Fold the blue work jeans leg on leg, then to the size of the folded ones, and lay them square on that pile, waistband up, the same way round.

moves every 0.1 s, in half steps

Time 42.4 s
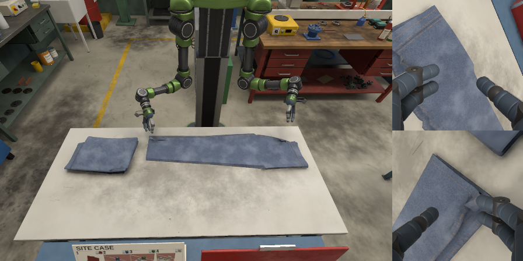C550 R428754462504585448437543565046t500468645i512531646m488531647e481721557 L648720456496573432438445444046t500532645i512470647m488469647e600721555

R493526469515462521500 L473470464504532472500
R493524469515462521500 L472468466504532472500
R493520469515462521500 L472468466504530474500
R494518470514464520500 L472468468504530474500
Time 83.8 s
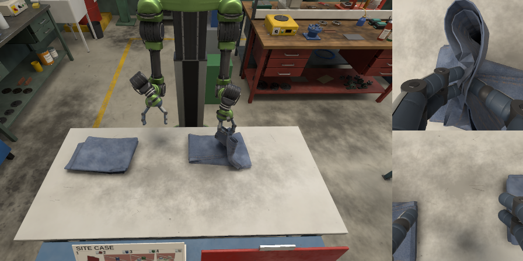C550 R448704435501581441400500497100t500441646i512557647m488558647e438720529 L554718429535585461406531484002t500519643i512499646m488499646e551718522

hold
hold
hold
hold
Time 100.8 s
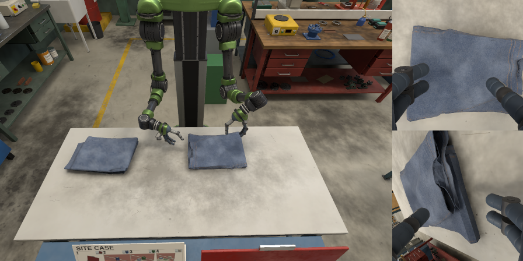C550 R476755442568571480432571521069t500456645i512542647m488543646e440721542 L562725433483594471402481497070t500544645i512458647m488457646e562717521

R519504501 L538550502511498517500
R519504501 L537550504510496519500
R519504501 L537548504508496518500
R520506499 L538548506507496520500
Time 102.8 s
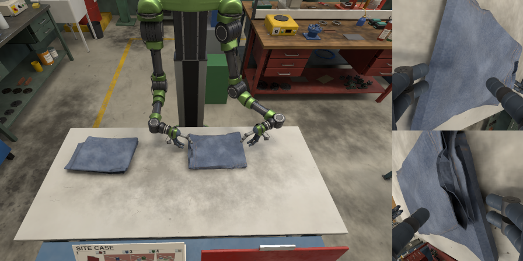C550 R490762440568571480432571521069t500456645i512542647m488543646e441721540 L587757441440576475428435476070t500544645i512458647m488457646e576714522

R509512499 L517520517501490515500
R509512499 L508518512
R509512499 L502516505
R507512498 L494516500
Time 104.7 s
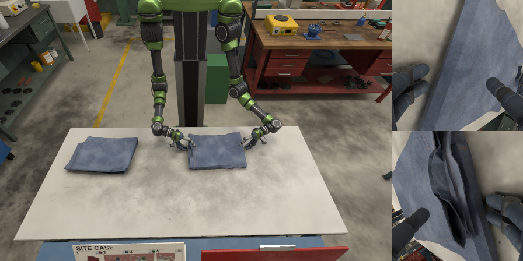C550 R494768439568571480432571521069t500456645i512542647m488543646e441721538 L586768441435571472435429472070t500544645i512458647m488457646e577714522

hold
hold
hold
hold
R497504501 L499502502
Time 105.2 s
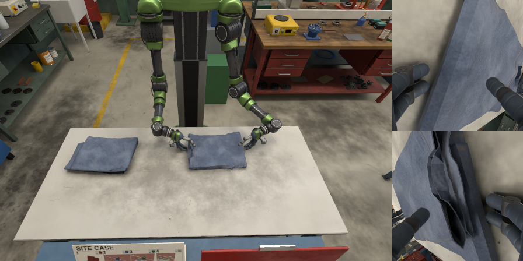C550 R494768439568571480432571521069t500456645i512542647m488543646e441721538 L585768441435571472435429472070t500544645i512458647m488457646e577714522

R499506502 L497506501
R504506501 L494506500
R509504499 L488504498
R513502499 L484500496
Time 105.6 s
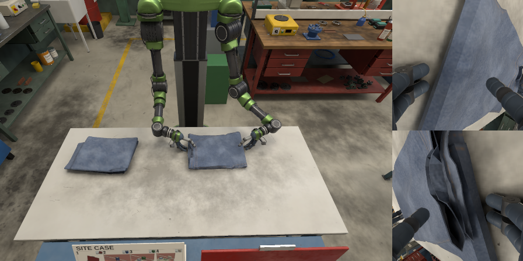C550 R494769439568571480432571521069t500456645i512542647m488543646e441721537 L585769441435571472435429472070t500544645i512458647m488457646e577714522

R514502497 L482500497i500499500
R516500498i500501500 L481500495
R516500498m500500501 L482500495
R516500498i500502500 L482500495
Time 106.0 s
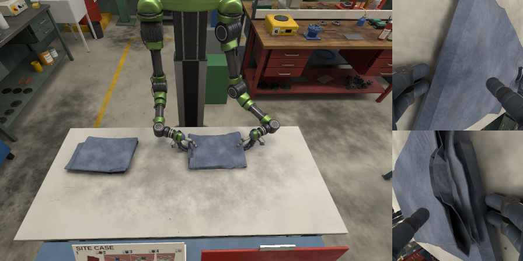C550 R497769438568571480432570521069t500456645i512542647m488543646e442721537 L582769440435571472435430472069t500544645i512458647m488457646e575714522

R516500498i500502499m500501501 L482500497
R516500498 L480500497i500498500
R517500496 L480500497
R517500496i500502500 L481500495m500499501
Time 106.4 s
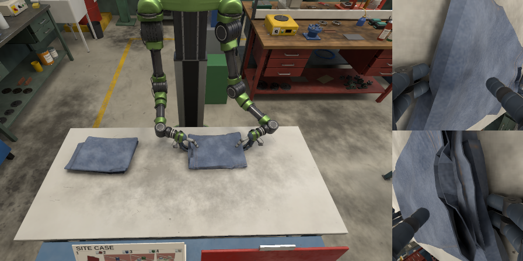C550 R499769437567571480432570521069t500456645i512543646m488542647e442721536 L580769439435571472435430472070t500544645i512458647m488457646e574715522

R517500496 L481500495
R517500496 L481500495
R517500496m500502500 L481500495i500498500
R513500499i500501501
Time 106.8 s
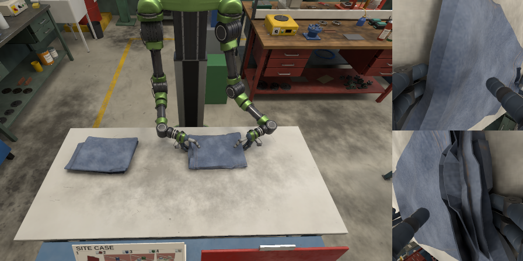C550 R502769436567571480432570521070t500456645i512543646m488543647e442721535 L577769438435571473434430472070t500544645i512457647m488457647e573715523

Lm500498500
R504502501
Rm500501500
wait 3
R499504502t500505500i500495500m500495500 L497504501t500495500i500505500m500504500
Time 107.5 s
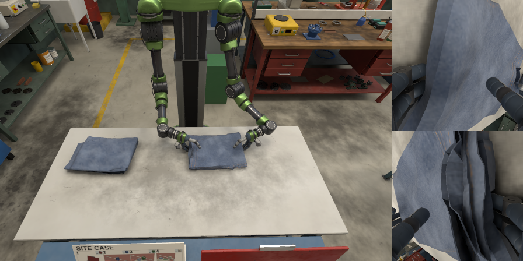C550 R503769436567571480432570521070t500456645i512543647m488543647e442721534 L576769438435571472434430472070t500544645i512457646m488457647e572715523

R499506502 Lm500505500
R497506501t500505500i500495500m500495500 L499506502t500495500i500505500m500505500
R497504501t500505500i500495500m500495500 L501504503t500495500i500505500m500505500
R497504503t500505500i500495500m500495500 L501506503t500495500i500505500m500505500
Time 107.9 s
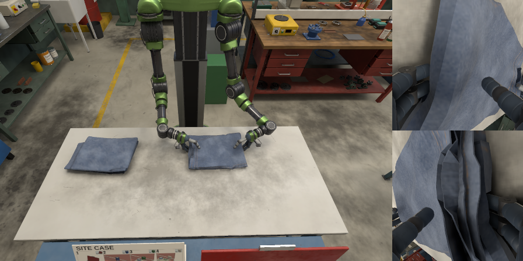C550 R502770436567571480432570521057t500463645i512537647m488538646e442721534 L576770438435571472435430472058t500538645i512463646m488463647e572715522

R497506503t500505500i500495500m500495500 L501506503t500495500i500505500m500505500
Rt500505500i500495500m500495500 Lt500495500i500505500m500505500
R497506503t500505500i500495500m500495500 L500504504t500495500i500505500m500505500
Rt500505500i500495500m500495500 L499504504t500495500i500505500m500505500
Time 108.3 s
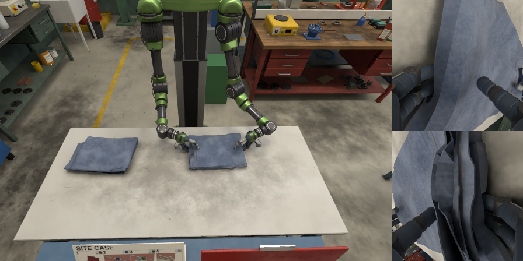C550 R502771437568571480432571521046t500469646i512532647m488532646e442721534 L577771438435571472435430472046t500532646i512468646m488468647e573715522

R497506501t500505500i500495500 L501504503t500495500i500505500m500505500
R497506501t500505500i500495500m500496501 L501504503t500495500i500505500m500505500
R497506501t500505500i500495500m500496501 L501504503t500495500i500505500m500505500
R497506503t500505500i500495500m500496501 L501506503t500495500i500505500m500505500
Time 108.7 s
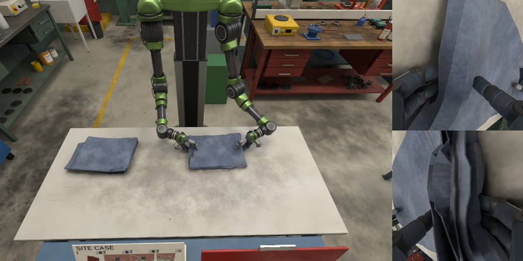C550 R502772437568571480432571521037t500474646i512527647m488528646e442721534 L577771439435571472435429472036t500526646i512473646m488472646e573715522

R497506503t500505500i500495500m500495500 Lt500495500i500505500m500505500
R497506503t500505500i500495500m500495500 L499506502t500495500i500505500m500505500
R497506503t500506500i500495500m500495500 L499506502t500495500i500505500m500504500
R497506501t500506500i500495500m500495500 L501506503t500495500i500505500m500504500
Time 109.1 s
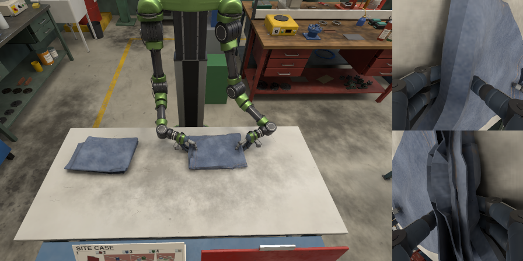C550 R501772437568571480432570521026t500479646i512522647m488522647e442721534 L577772439435571472435430472024t500520646i512480646m488479646e574715522

R497508501t500506500i500494500m500495500 L501506503t500495500i500505500m500504500
R497508501t500507499i500494500m500495500 L500506504t500494500i500505500m500504500
R497508501t500508499i500494500m500495500 L499506504t500494499i500505500m500504500
Rt500503498i500494499m500495500 Lt500493499i500505500m500504500
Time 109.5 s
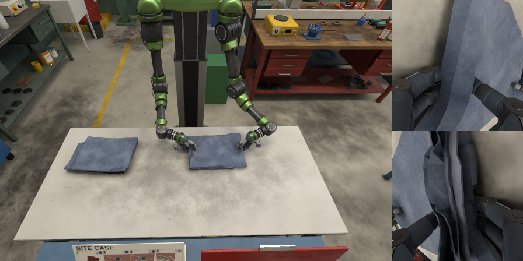C550 R501773437568571480432570521019t500481647i512517647m488517647e442721534 L578773439435571472435430472015t500516646i512484647m488484646e574714521

R499506502i500493499m500495500 L499504502t500493499i500505500m500503501
Rt500503498i500493499m500495500 Lt500498500i500505500m500504501
Rt500504499m500495500 Lt500499499i500506499m500504500
Rt500503499i500493499m500495500 Li500507499m500505500
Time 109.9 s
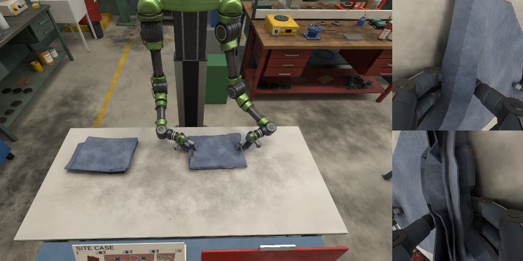C550 R500774437568571480432570521019t500478647i512514647m488514647e442721534 L578774439435571472435430472012t500517647i512488647m488488647e574714521

Rm500494500 Lm500506500
Ri500493499 Li500506500m500506500
Ri500493499m500493499 Li500507499m500507499
Rt500504499i500497499m500493499 Lt500497499i500507499m500507499
Rt500505499i500496499m500497499 Li500508499m500508499
Rt500515495i500490496m500491496 Lt500497499i500508499
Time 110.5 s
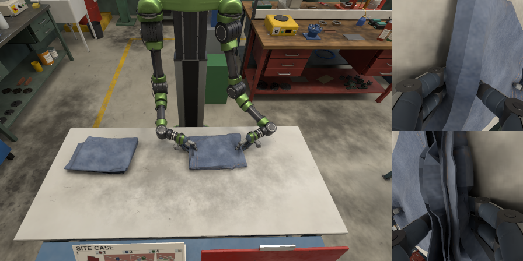C550 R500774437568571480432571521018t500476647i512511648m488510647e442721534 L578774439435571472435429472009t500519647i512493648m488493648e574714521

Rt500524490i500483492m500485492 Lt500492497i500507497m500506497
Rt500528487i500479490m500481491 Lt500482493i500513493m500513494
Lt500474488i500519490m500519490
Rt500525489i500482492 Lt500473487i500520489m500520490
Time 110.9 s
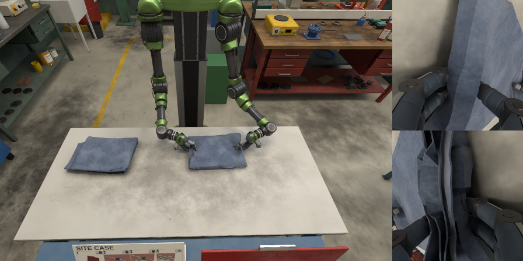C550 R501774437568571480432571521011t500479645i512507646m488508646e442721534 L578774439435571472435429472005t500517646i512495647m488495647e574714521

R499496502 L497496501
R501492503 L497490501m500519490
R503486503 L495484502
R504480501 L495478502
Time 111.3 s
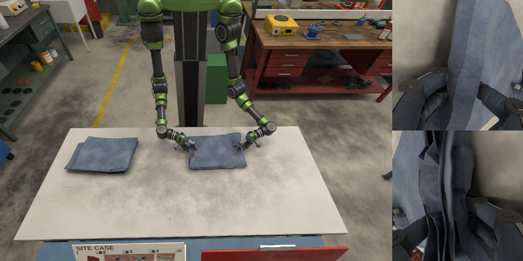C550 R501773437568571480432571521011t500479645i512507646m488507646e442721534 L578773439435571472435429472004t500517646i512495647m488495647e574715522

R506474502 L493474502
R506470502 L493470502
R506466502 L493466502
R506464502 L490464503
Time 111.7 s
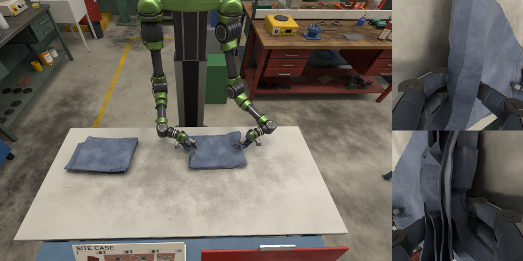C550 R502768437568571480432570521011t500479645i512507646m488507646e442721535 L577768439435571472435430472004t500517646i512495647m488495647e572716523

R504460501 L490460503
R501458503 L490458503
R499454502 L491454501
R497452503 L491452501
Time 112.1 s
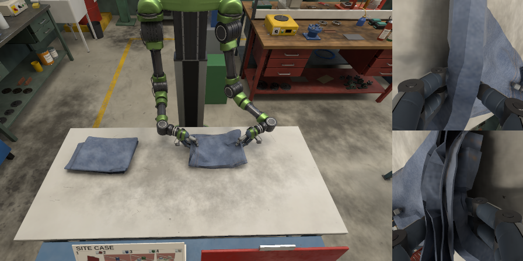C550 R503762437568571480432570521011t500479645i512507646m488507646e442721537 L575762439435571472435430472004t500517646i512495647m488495647e570717525

R495450502 L490450503
R493450502 L490450503
R491448501 L489450502
R491450501 L489450502
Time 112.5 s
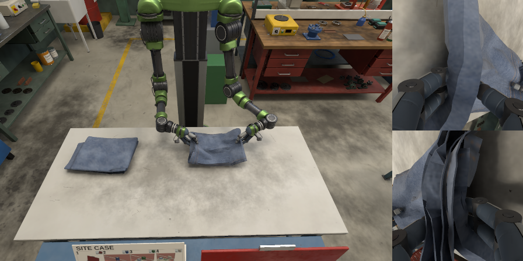C550 R502755437568571480432570521011t500480645i512507646m488507646e442721538 L574755439435571472435430472004t500517646i512495647m488495647e569717527

R490452503 L487452501
R489454502 L484454502
R486456503 L482456502
R482458502 L480458503
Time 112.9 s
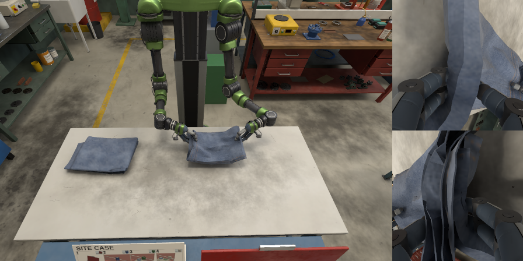C550 R501748437568571480432571521011t500480645i512507646m488507646e442721538 L572748439435571472435430472004t500517646i512495647m488495647e567718528

R478462502 L478460502
R474464501 L476464501
R471466502 L474468501
R471470502 L473470503
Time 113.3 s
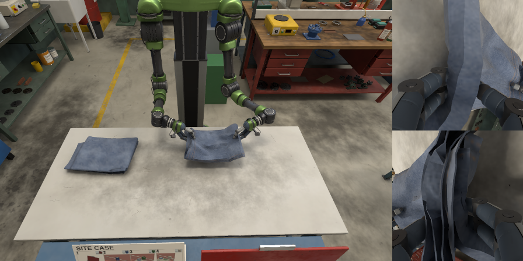C550 R497742437568571480432571521011t500480645i512507646m488507646e442721538 L568742439435571472435430472004t500517646i512495647m488495647e565718529

R471472502 L473472503
R471476502 L476474501
R473478503 L478478502
R476482501 L480482501
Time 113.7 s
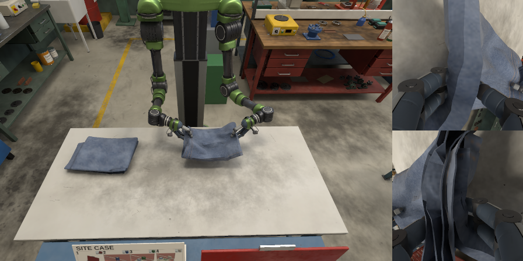C550 R493739437568571480432571521011t500480645i512507646m488507646e441721538 L564739439435571472435430472004t500517646i512495647m488495647e564719531

R482486502 L484486502
R489490502
hold
hold
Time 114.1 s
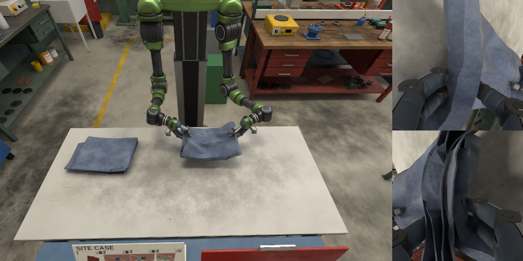C550 R491738437568571480432571521011t500480645i512507646m488507646e441721538 L562738439435571472435430472004t500517646i512495647m488495647e563719531

hold
hold
hold
hold
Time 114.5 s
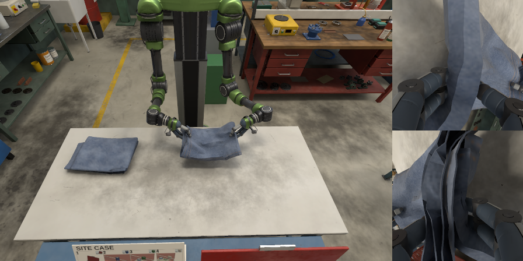C550 R491738437568571480432571521011t500480645i512507646m488507646e441721538 L562738439435571472435429472004t500517646i512495647m488495647e563719531

hold
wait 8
R491494501 L495494502
R485490501 L487490499
R477486498 L479486498
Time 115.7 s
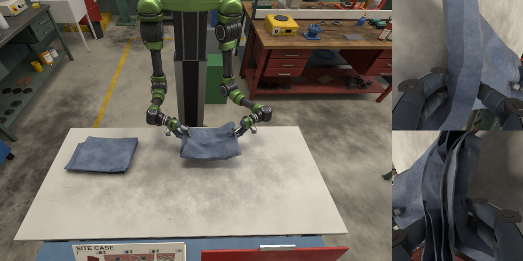C550 R491738437568571480432571521011t500480645i512508646m488507646e441721537 L562737438435571472435429472004t500517646i512495647m488495647e563719531

R471484497 L474482496
R465480495 L467480496
R462478494 L464478494
R460476493 L462478494
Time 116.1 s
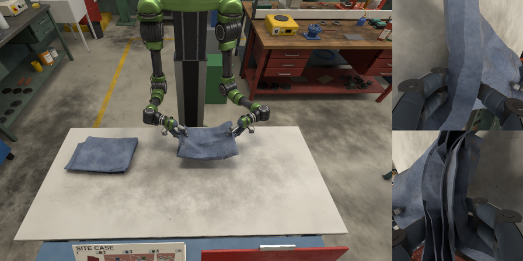C550 R486735436568571480432571521011t500480645i512508646m488507646e440721536 L557735437435571472435430472004t500517646i512495647m488495647e561719532

R458476492 L460476493
R458476492 L460478493
R458478492 L462476494
R462480494 L464478494
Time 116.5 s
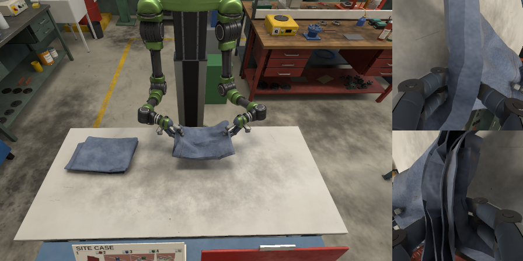C550 R480732434568571480432571521011t500480645i512508646m488507646e439721533 L550732436435571472435430472004t500517646i512495647m488495647e560720532

R465480495 L467480496
R469482497 L474482496
R475484497 L477486498
hold
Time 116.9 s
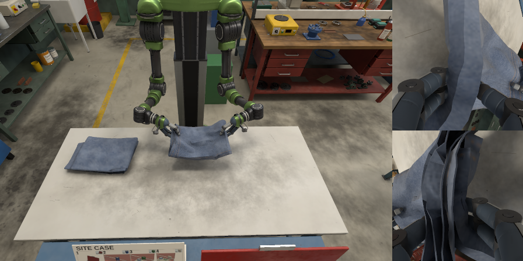C550 R475729433568571480432571521011t500480645i512507646m488507646e439720531 L546729435435571472435430472004t500517646i512495647m488495647e559720532

hold
R497496503
hold
L501496503
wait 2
B500498500
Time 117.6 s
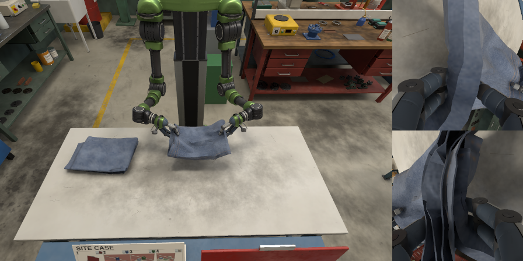C550 R474729433568571480432571521011t500480645i512508646m488507646e438720531 L545729434435571472435429472004t500517646i512495647m488495647e558720533

B500493499
B501485499
B502477498
B502469497
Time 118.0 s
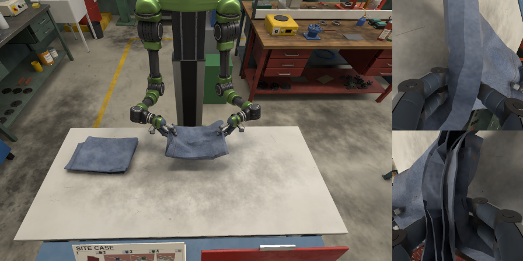C550 R471729432567571480432570521011t500480645i512507646m488507646e433720531 L541729434435571472435429472004t500517646i512495647m488495647e553720532

B502461495
B503454495
B503448495
B503443494
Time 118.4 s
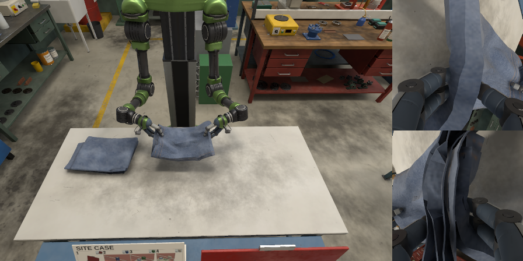C550 R448729431567571479433571522011t500480645i512508646m488507646e414720530 L519729432435571473434429473004t500517646i512495647m488495647e534720530

B503438493
B504434493
B504431493
B504428492
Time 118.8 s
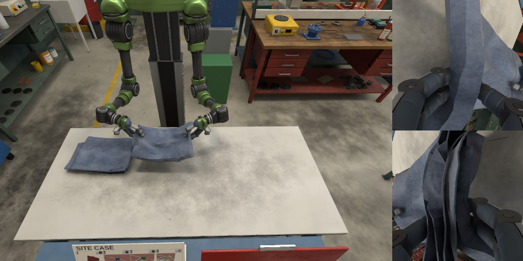C550 R423729430567571478433571523011t500480645i512508646m488507646e387720530 L494729430434571475434429474004t500517646i512495647m488495647e507720527

B504426492
R497496503 B504426492
B504426492
B504428492
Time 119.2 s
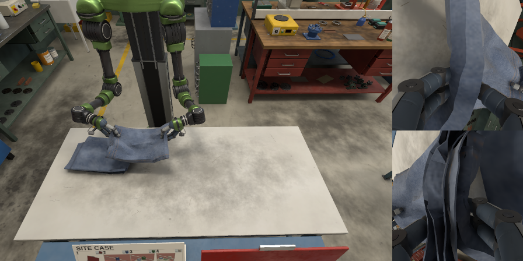C550 R384729430566571476434571525011t500480645i512508646m488507646e355720530 L455729427434571476433430476004t500517646i512495647m488495647e475720524

B504430493
B504433493
B504436493
B504441493
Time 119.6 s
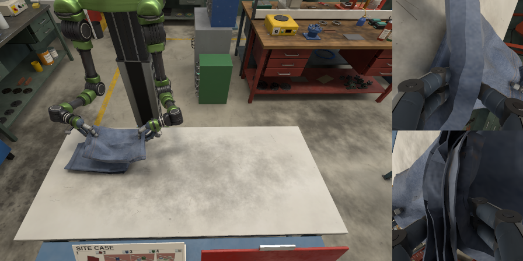C550 R353729430566571475434571526011t500480645i512508646m488507646e326720531 L424729426433571478433430477004t500516646i512495647m488495647e446720523

B503447494
B502453495
B502460496
B502467497
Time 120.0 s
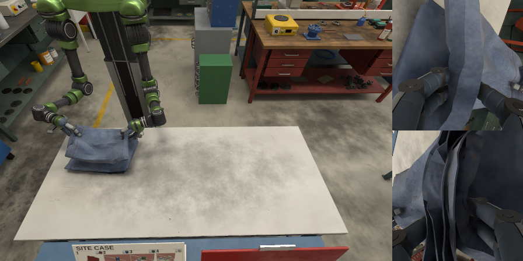C550 R333729430566571474435571527011t500480645i512508646m488507646e306720532 L403729426433571479432430478004t500516646i512495647m488495647e425720522

B502474497
B501482498
B501490499
hold
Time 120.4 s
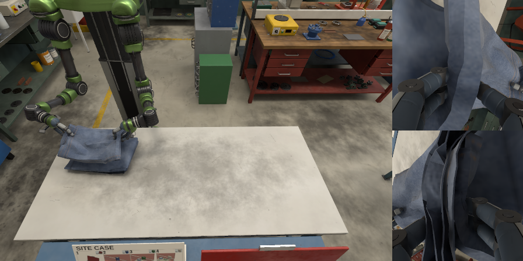C550 R322729431566571473435571527011t500480645i512508646m488508646e297720532 L392729425433571479432430479004t500516646i512495647m488495647e417720522

hold
hold
hold
hold
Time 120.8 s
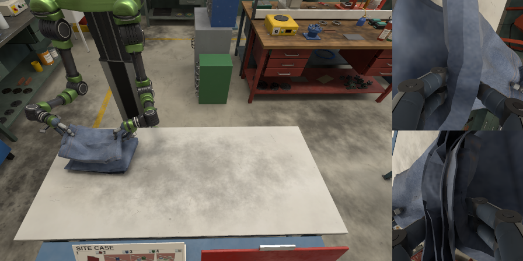C550 R323729431565571473435571527011t500480645i512508646m488507646e297720532 L393729425433571479432429479004t500516646i512495647m488495647e417720522

hold
R499498504
L501498503
hold
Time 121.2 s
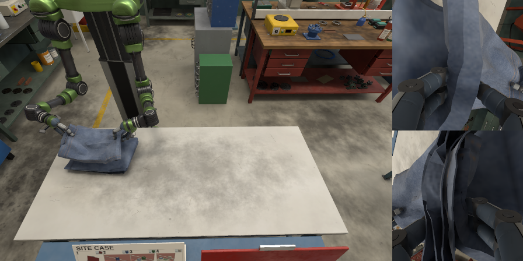C550 R322729431565571473435571527011t500480645i512508646m488507646e297720532 L393729425433571479432430479004t500516646i512495647m488495647e417720522

hold
hold
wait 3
R499500504 L500500504
R499504504 L499504504
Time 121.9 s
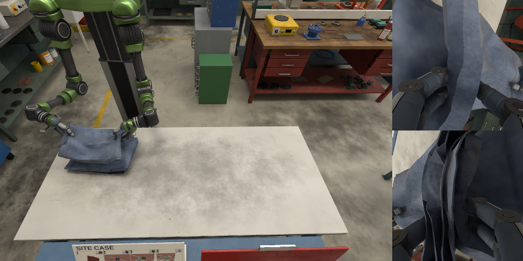C550 R322729431565571473435571527011t500480645i512508646m488507646e297720532 L393729425433571479432429479004t500516646i512495647m488495647e417720522

R499510504 L499510504
R496512505 L499512504
R496514505 L498514506
R496516505 L498516506
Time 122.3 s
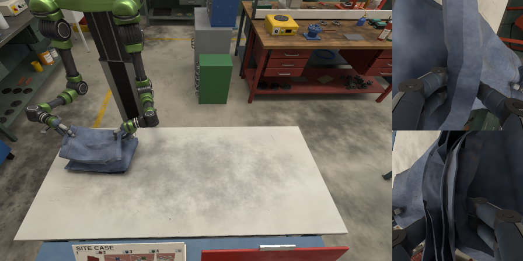C550 R322731431565571473435571527011t500480645i512508646m488507646e297720533 L393731426433571479432429479004t500516646i512495647m488495647e416720522

R498520506 L498520506
R498522506 L500522506
R498524506 L500524506
R496524505 L500524504
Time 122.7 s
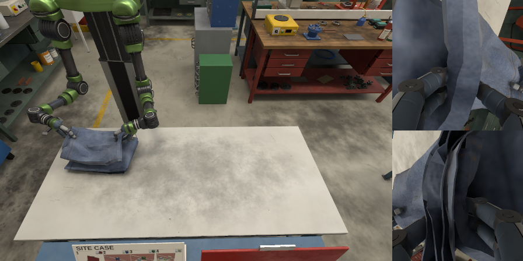C550 R322735432565571473435571527011t500480645i512508646m488507646e297720534 L392735426433571479432429479004t500516646i512495647m488495647e416720524

R496526505 L500526504
R496526505 L500528504
R496528505 L500528504
R497530503 L501530503
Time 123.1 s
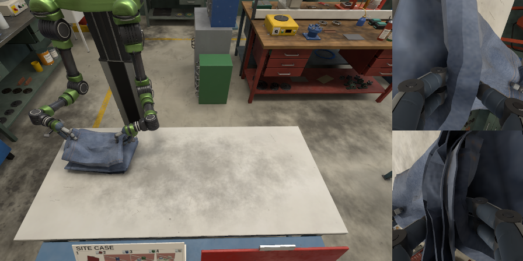C550 R322740432565571473435571527011t500480645i512507646m488507646e298721535 L392740427433571479432429479004t500516646i512495647m488495647e416720524

R497530503 L502530501
R496532500 L502530501
R496532500 L503532499
R494532500 L504532500
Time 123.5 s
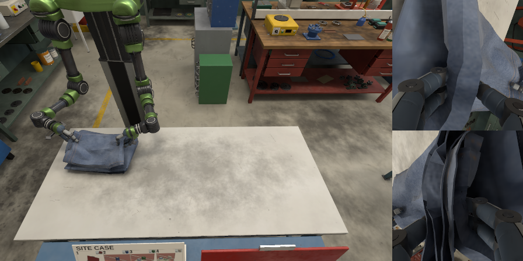C550 R321746432565571473435571527011t500480645i512507646m488507646e298721535 L392745426433571479432429479004t500516646i512495647m488495647e416720524

R494530500 L505532498
R494530500 L505530498
R494530500 L505530498
R494530500 L504530500
